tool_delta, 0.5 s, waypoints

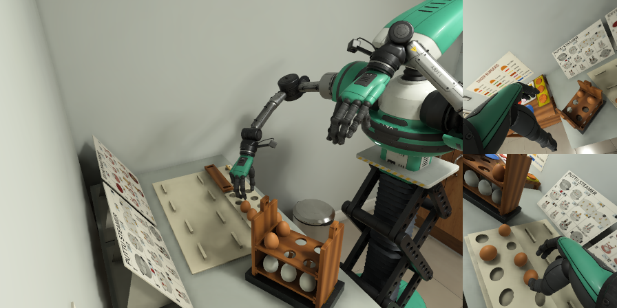R 30 715 1112, 11 99 -9, -57 -1 -82, 50, tips 15 14 125, 24 79 125, 6 80 125, -10 40 66, -21 39 59. L 261 317 741, 0 100 0, 84 0 54, 96, tips 15 12 123, 21 -106 124, 4 -106 125, -13 -107 122, -28 -104 102. Base. Camera 829, -2 44 90, 100 4 0

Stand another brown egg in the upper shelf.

R478495533500503506500t500500500i500500500m500500500r500500500l500500500 L500500500 B500500500
